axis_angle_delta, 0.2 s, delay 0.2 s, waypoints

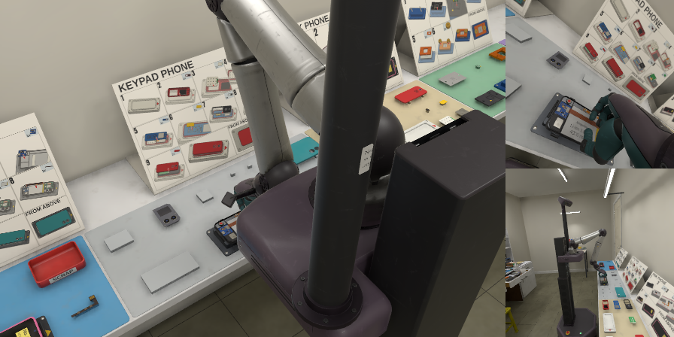R 376 2 41, -3 0 -100, 100 -6 -3, 7, tips 18 31 106, 18 63 108, 6 43 74, -10 41 66, -21 39 59. Base. Camera -321 424 904, 64 -40 -66, -55 -84 -2

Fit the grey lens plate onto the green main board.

position: 3.6 3.6 2.0; rotation: -0.02 -0.05 -1.00 24.2; gripper: 1.7; thumb: -0.1 -0.8 0.0; index: -0.1 0.8 0.0; middle: 0.0 0.0 0.0; ring: 0.0 0.0 -0.2; little: 0.0 0.0 0.0
base: 0.0 0.0 0.0
